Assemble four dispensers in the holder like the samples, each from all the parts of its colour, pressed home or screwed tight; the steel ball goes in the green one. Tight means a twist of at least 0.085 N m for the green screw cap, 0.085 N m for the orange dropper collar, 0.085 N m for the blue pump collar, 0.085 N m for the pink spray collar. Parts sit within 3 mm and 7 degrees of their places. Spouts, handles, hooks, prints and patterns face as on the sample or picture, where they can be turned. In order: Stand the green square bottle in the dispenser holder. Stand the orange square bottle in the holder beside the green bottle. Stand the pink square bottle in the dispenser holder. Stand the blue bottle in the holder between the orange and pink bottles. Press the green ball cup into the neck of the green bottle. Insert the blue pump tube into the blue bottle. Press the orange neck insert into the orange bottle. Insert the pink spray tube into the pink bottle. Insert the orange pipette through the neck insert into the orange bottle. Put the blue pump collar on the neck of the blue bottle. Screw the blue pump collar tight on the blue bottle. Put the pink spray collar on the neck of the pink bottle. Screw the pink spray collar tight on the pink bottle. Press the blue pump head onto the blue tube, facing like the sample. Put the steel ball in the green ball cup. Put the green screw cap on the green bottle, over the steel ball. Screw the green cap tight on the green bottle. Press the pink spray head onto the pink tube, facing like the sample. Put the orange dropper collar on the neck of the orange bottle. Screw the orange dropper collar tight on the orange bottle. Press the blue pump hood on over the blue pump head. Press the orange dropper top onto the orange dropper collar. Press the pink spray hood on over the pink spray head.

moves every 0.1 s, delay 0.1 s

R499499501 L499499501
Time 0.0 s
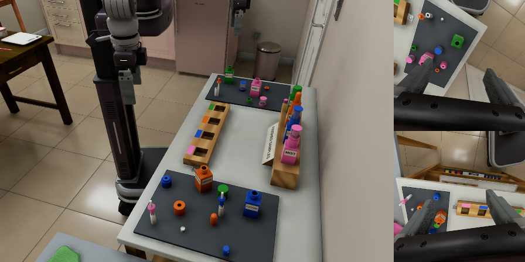C539 R460602420500600500499500600094e458489464 L544603547500600500501500600094e505494573

B500497499
B499490495
B499481489
B498472484
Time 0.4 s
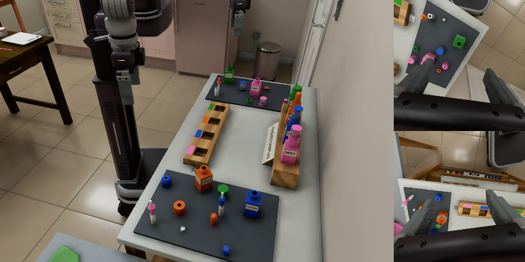C539 R459602418500600499500501600094e457489461 L544603544500600500502500600094e505494571

B497463480
B497455476
B497450473
B496445471
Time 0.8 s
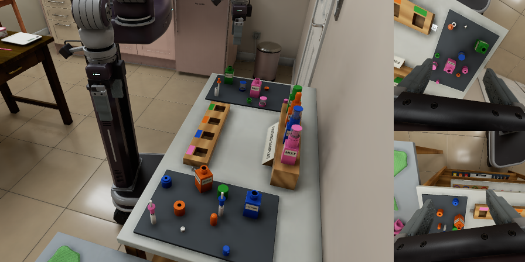C539 R448602399500600500507500600094e450490445 L541603519500600500508500600094e505494551

B495444470
B495441468
B495441467
B495442468
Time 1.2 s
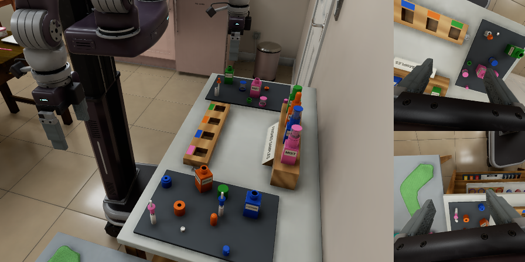C539 R430602374500600500516500599094e437489420 L534603484500600500518500598094e501494520

B496446471
B496450473
B497456476
B498464481
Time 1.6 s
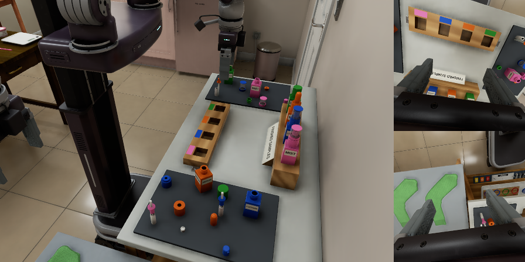C539 R411602351500600500525500597094e422489397 L525603452500600501526499596094e495494490

B498473485
B498481489
B499491495
B505498499
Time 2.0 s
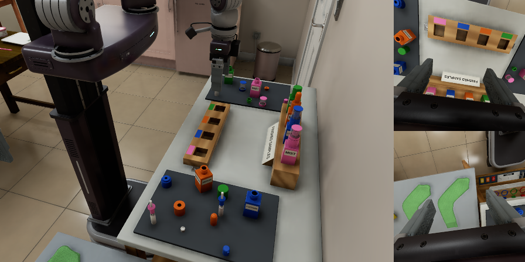C539 R402602342500600500529500596094e413489385 L520603438500600501530499595094e491494475

B514500500
B521500500
B520500500
hold
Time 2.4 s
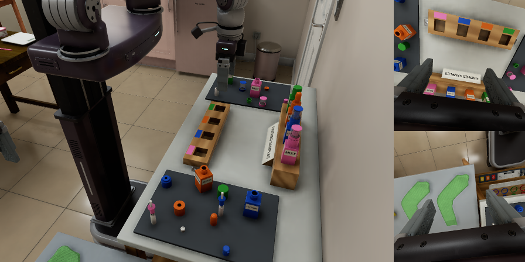C539 R408602341500600500529500596094e418489383 L526603437500600500530500595094e496494473

hold
hold
hold
hold
